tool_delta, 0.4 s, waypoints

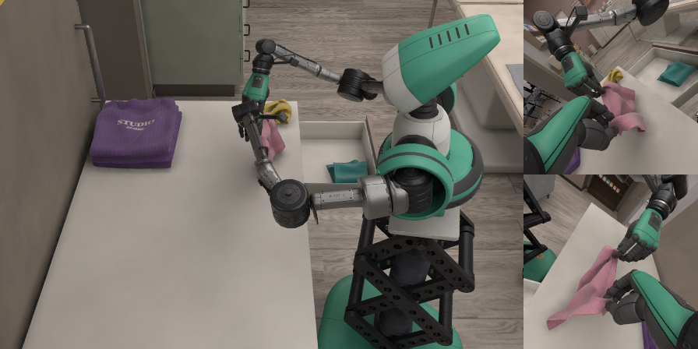R 4 1149 1576, 0 100 4, -29 4 -96, 0, tips 15 47 121, 23 58 126, 4 56 125, -13 49 122, -28 52 110. L -10 1141 1430, 0 100 4, -11 4 -99, 0, tips 20 -45 122, 22 -61 126, 4 -51 123, -12 -50 122, -28 -52 109. Base. Camera 2139, 1 67 74, 100 -1 0

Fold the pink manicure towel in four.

R520538468499500502500t505529482i496476488m501488494r500500500l500500500 L508542467500501502500t501469481i497527488m501506497r500500500l500500500 B500500500
